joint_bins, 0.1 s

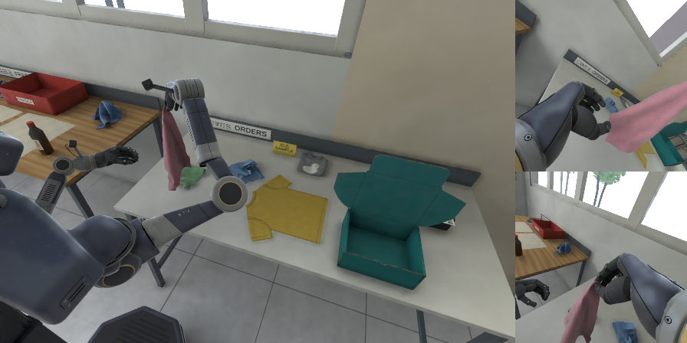R joints 36 102 -52 74 98 -68 19, 572 -54 473, 10 49 -87, 81 46 35, 0, tips 15 42 122, 21 55 124, 4 54 125, -12 51 122, -27 53 109. L joints 61 22 -49 108 74 -57 39, 520 136 228, 21 -96 -17, -98 -21 0, 31, tips 15 -24 124, 21 -70 125, 4 -69 125, -13 -70 122, -28 -72 109. Torso joints 545. Base. Camera -116 -610 923, 71 23 -66, 33 -94 4

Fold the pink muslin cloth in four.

129 130 125 132 122 131 140 0 128 128 128 128 128 128 128 128 128 128 128 128 128 128 128 128 125 127 130 124 130 129 82 128 128 128 128 128 128 128 128 128 128 128 128 128 128 128 128 128 128 128
